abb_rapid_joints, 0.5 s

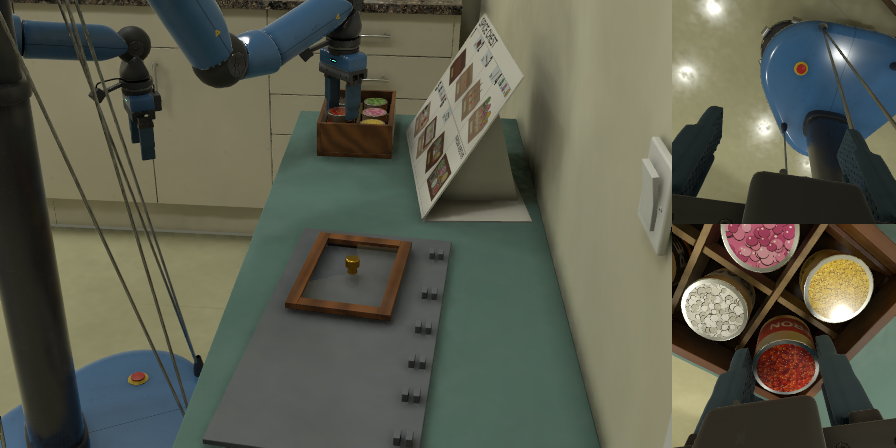R joints -23 24 82 0 -106 8, 535 -18 936, -1 0 -100, 27 -96 -1, 51. L joints 0 -44 124 0 -81 0, 165 216 827, 0 0 -100, 0 -100 0, 94. Torso joints 762. Base. Camera -151 -1547 1542, 36 81 -46, 92 -40 1
T_ROB_R: MoveAbsJ [-23.4,24.0,81.7,0.3,-105.9,7.6], vmax, fine, tool0;
T_ROB_R: g_MoveTo 50.5;
T_ROB_L: MoveAbsJ [0.1,-43.5,124.5,0.0,-80.9,-0.1], vmax, fine, tool0;
T_ROB_L: g_MoveTo 94.0;
Set_torso [761.6];
Set_base [0.0,0.0,0.0];

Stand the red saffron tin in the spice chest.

T_ROB_R: MoveAbsJ [-23.4,23.3,78.3,0.2,-101.4,7.6], vmax, fine, tool0;
T_ROB_R: g_MoveTo 40.5;
Set_base [0.0,0.2,0.0];
